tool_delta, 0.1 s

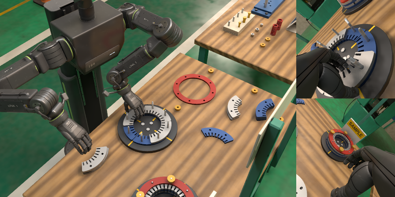R -244 935 680, 0 100 0, 88 0 -48, 57, tips 13 4 105, 18 74 106, 3 74 106, -11 75 102, -23 74 92. L -79 1134 981, 1 100 0, -77 1 63, 45, tips 13 -9 105, 18 -67 106, 4 -67 106, -10 -70 102, -23 -62 92. Base. Camera 1172, -1 72 69, 100 1 0

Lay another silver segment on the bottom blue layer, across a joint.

R500500500500500500501t500500500i500500500m500500500r500500500l499503499 L500500500500500500507t500505500i500495500m500495500r500494500l500492500 B500500500
